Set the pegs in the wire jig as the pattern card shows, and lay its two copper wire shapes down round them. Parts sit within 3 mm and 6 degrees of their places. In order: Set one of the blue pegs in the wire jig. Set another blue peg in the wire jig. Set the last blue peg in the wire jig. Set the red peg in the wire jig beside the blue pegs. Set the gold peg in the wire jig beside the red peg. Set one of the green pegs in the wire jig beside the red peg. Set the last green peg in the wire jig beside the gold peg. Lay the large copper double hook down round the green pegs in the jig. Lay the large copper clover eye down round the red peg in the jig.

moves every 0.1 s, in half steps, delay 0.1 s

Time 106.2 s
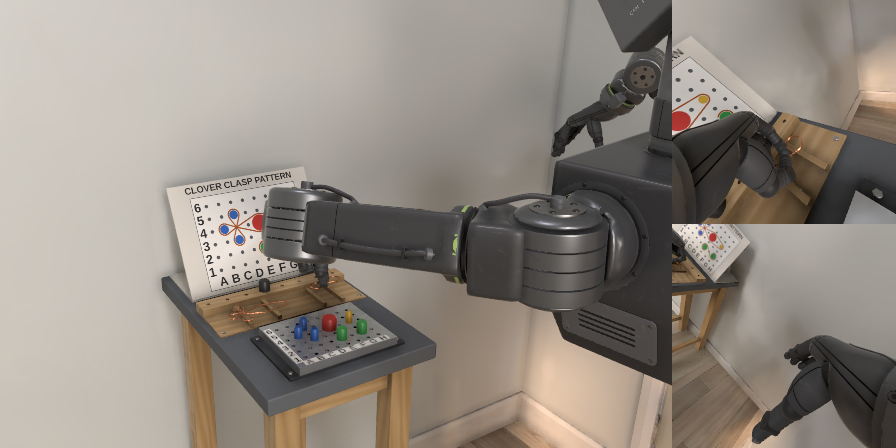C520 R621586570500600500433500574081t513490603i518589604m503590605r489590602l476588586e698573522 L497641541517598504505503400000t515465590i517457591m506462553r491464547l481465543e492574446

L511476460500500504500e483456474
L515482446499502506500
L517488436497502505500
L520494430496502507500
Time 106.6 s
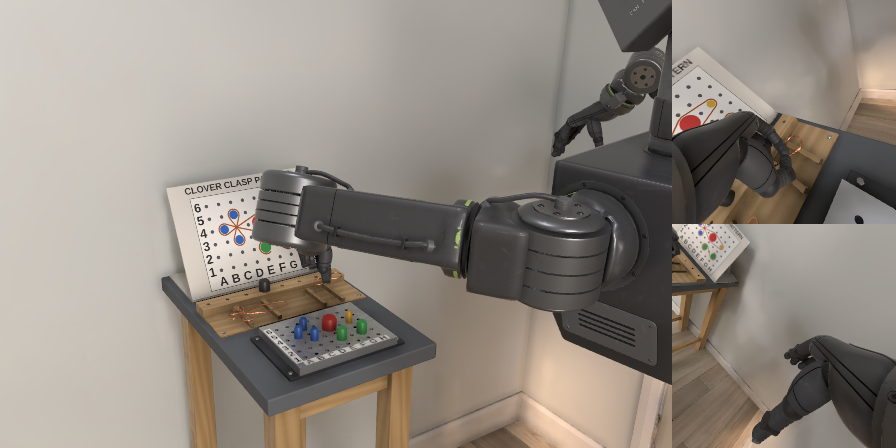C520 R621586570500600500433500574081t513490603i518589604m503590605r489590602l476588586e698573522 L499637536514599504505503400000t515465590i517457591m506462553r491464547l481465543e489568441

L522496427496502507500
L522498427496502507500
L523498425497502505500e487468455
L522500427497502505500e488474454
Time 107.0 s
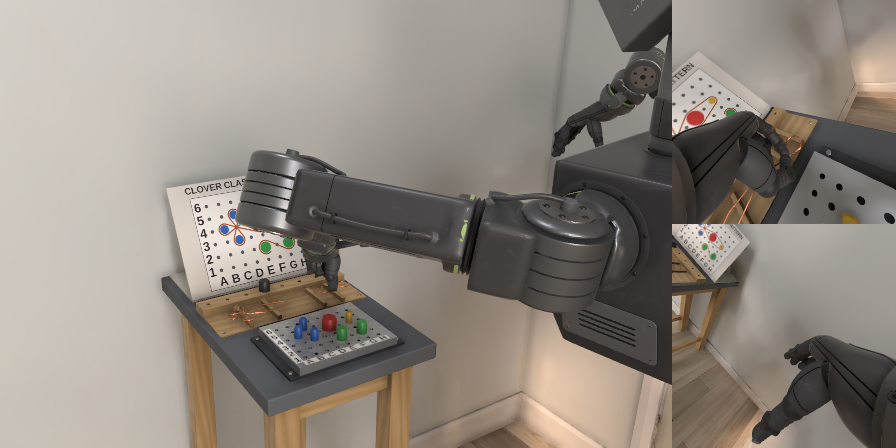C520 R621586570500600500433500574081t513490603i518589604m503590605r489590602l476588586e698573522 L502636525510599502504502400000t515465590i517457591m506462553r491464547l481465543e486561434

L522500427496502507500e487484451
L522500427496502507500e486494448
L520498430496502507500e488496449
L517500436497502505500e489502452
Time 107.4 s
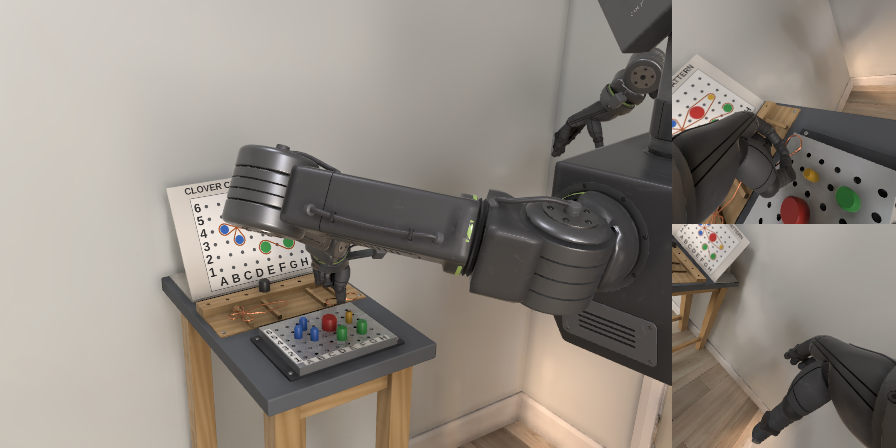C520 R621586570500600500433500574081t513490603i518589604m503590605r489590602l476588586e698573522 L505636513506600501503500400000t515465590i517457591m506462553r491464547l481465543e484558426

L515502442e492502458
L513502450
L513504457499500502500
L511504465
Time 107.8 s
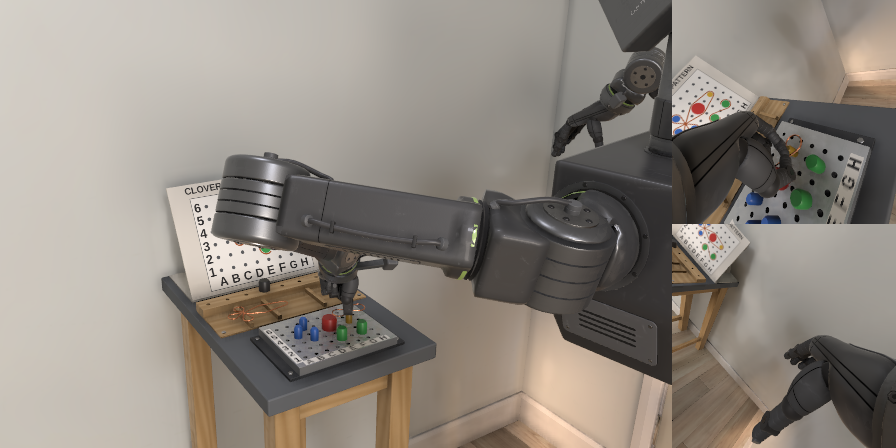C520 R621586570500600500433500574081t513490603i518589604m503590605r489590602l476588586e698573522 L508637503504600500502499400000t515465590i517457591m506462553r491464547l481465543e482559418

L508508475
L504508481
hold
hold
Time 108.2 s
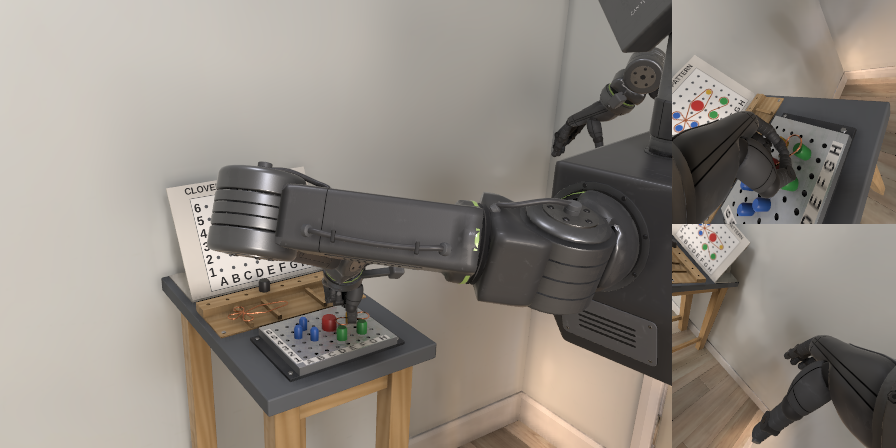C520 R621586570500600500433500574081t513490603i518589604m503590605r489590602l476588586e698573522 L509638499503600499502499400000t515465590i517457591m506462553r491464547l481465543e481560414

hold
hold
L499500497496500500500
L498504496489500498500
L498506496488498500500e501500514
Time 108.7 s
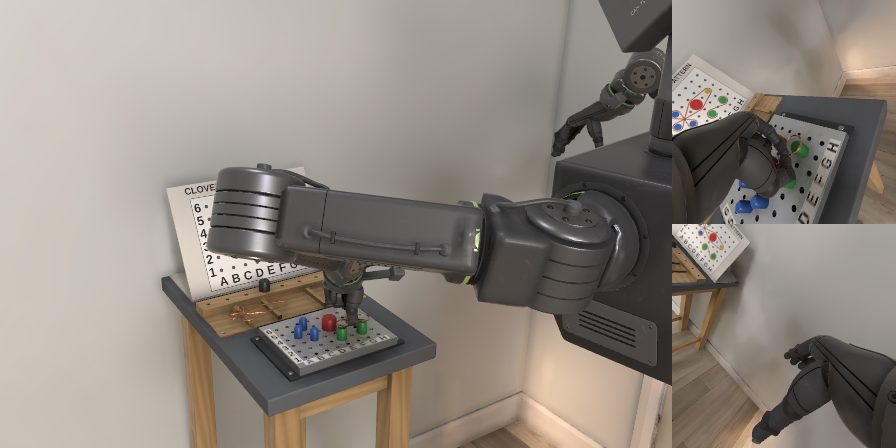C520 R621586570500600500433500574081t513490603i518589604m503590605r489590602l476588586e698573522 L509638498503600499502499400000t515465590i517457591m506462553r491464547l481465543e481560414

L499510497
L499512497
L499512497
L499514497
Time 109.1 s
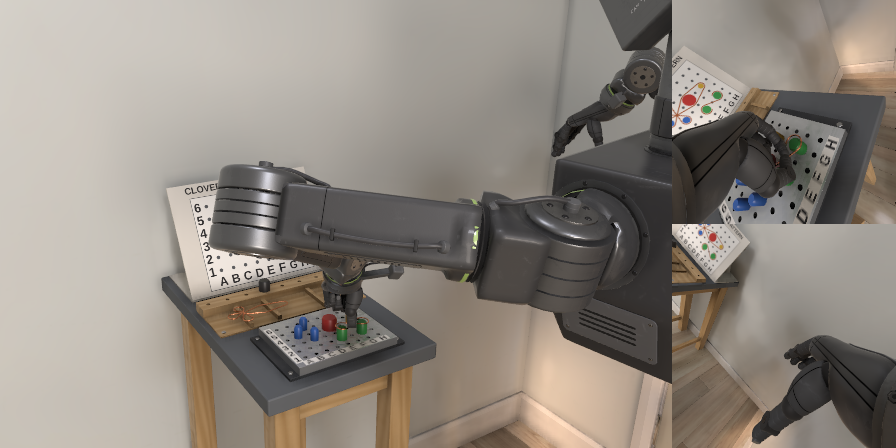C520 R621586570500600500433500574081t513490603i518589604m503590605r489590602l476588586e698572522 L509640498503600493503493400000t515465590i517457591m506462553r491464547l481465543e482560415

L501514498
L501514498
L501514498
L501514498
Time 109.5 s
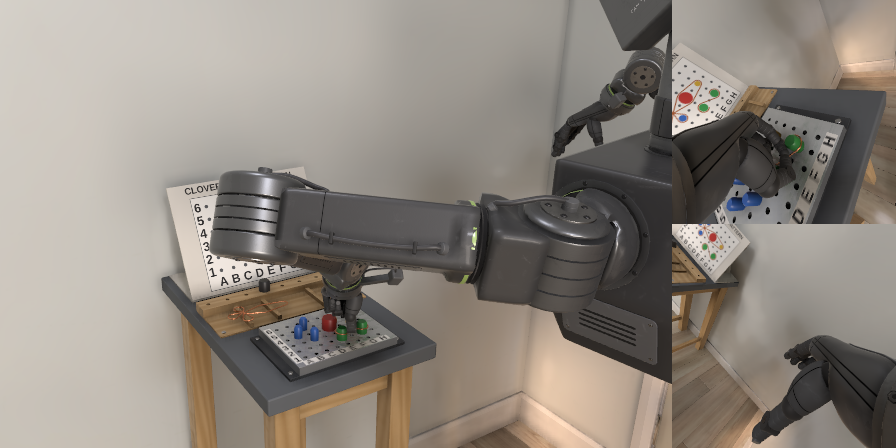C520 R621586570500600500433500574081t513490603i518589604m503590605r489590602l476588586e698572522 L509642498503600493503493400000t515465590i517457591m506462553r491464547l481465543e481562416

L501510498
hold
hold
Lt501494497i501506497
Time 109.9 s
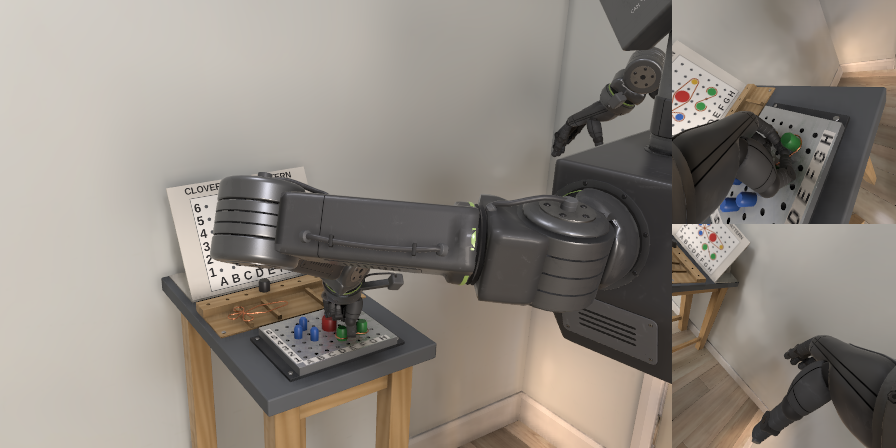C520 R621586570500600500433500574081t513490603i518589604m503590605r489590602l476588586e698572522 L509644498503600494503493400000t515465590i517457591m506462553r491464547l481465543e481563416

Lt500497499i500503499
Lt500501500i499500500
Li499498500
Lt500502500i499497500
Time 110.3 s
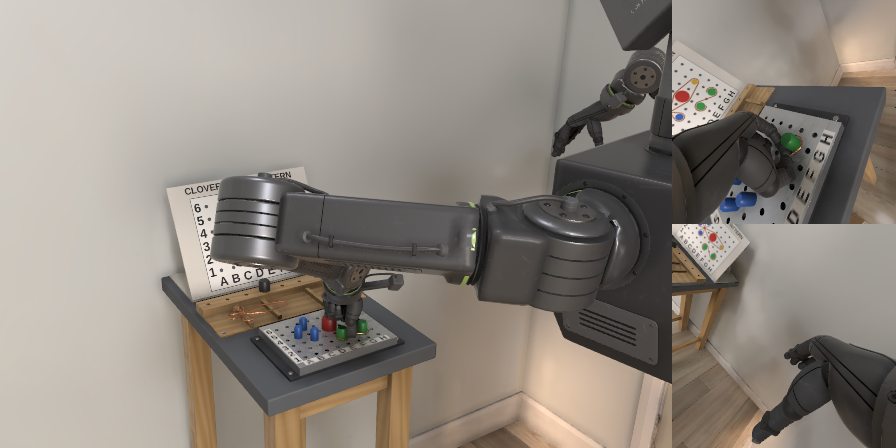C520 R621586570500600500433500574081t513490603i518589604m503590605r489590602l476588586e698572522 L509644498503600494503494400000t515465591i517457592m506462553r491464547l481465542e481563416

L499500497t500503500i500497500
Li500497500
hold
hold
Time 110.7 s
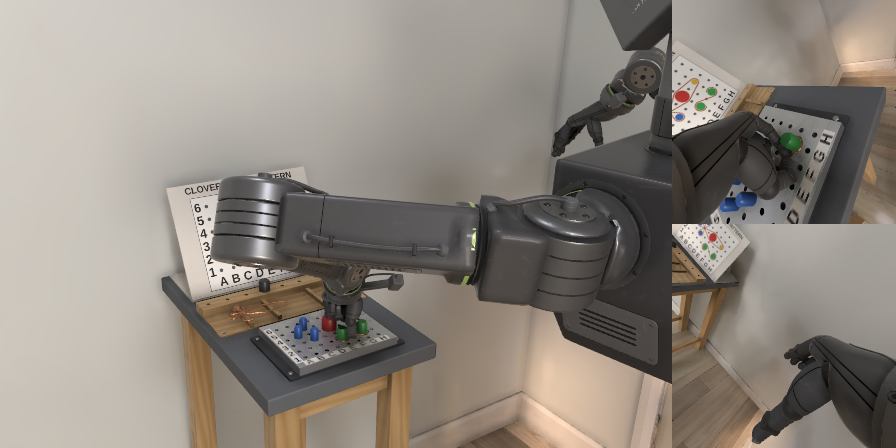C520 R621586570500600500433500574081t513490603i518589604m503590605r489590602l476588586e698572522 L509644498503600494503494400000t515468590i517453592m506462553r491464547l481465542e481563416

L499490497
L498474499
L485456510501496498500i500499500m500500501r500500501l500500501
L469446526502488497500i499499500m500501505r500501504l500501503
L441456546503480495500t500506500i499493500m500502506r500501503
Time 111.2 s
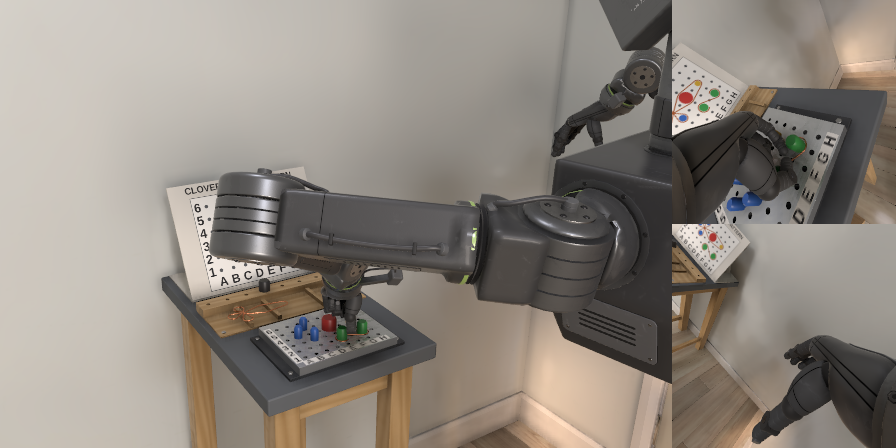C520 R621586570500600500433500574081t513490603i518589604m503590605r489590602l476588586e698572522 L508641498503600494503494400000t515469590i517452592m506462553r491464547l481465543e481561416

L417472567506472494500t499512501i498488500m500501506r500501505l501501503
L401488583507468492500t499512502m500500505r500500503
L393496588508466493500t499507501r500499503l501502503
L393502588508466493500t500503499i499498500r500500502e513524565
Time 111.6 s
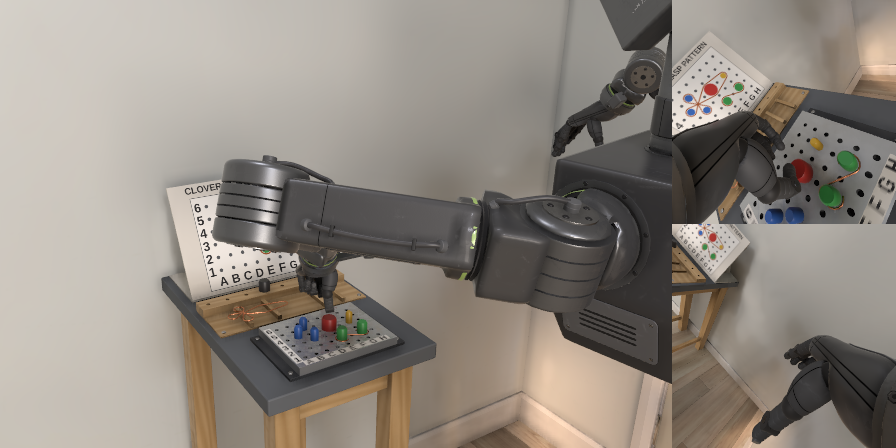C520 R621586570500600500433500574081t513490603i518589604m503590605r489590602l476588586e698572522 L497635508508600496517495402013t514479591i515442592m506464560r491465552l482466546e482560420

L395508585508466493500l500501502e516530567
L412522572507468495500e518534564
L431538555506472497500r500501501e518540557
L458546533505480499500l501499501e515536541
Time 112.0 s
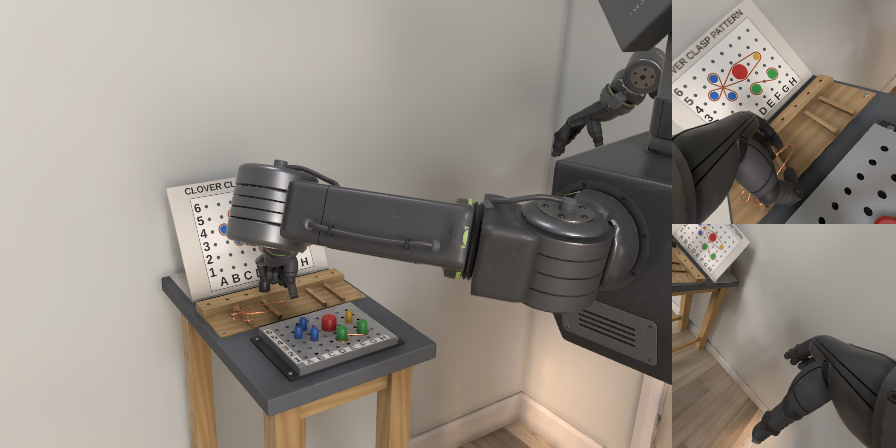C520 R621586570500600500433500574081t513490603i518589604m503590605r489590602l476588586e698573522 L480637523513599502535497406017t514481590i514440592m506464562r491465554l482468549e484564430

L478544515
L493532505504494500500
hold
hold
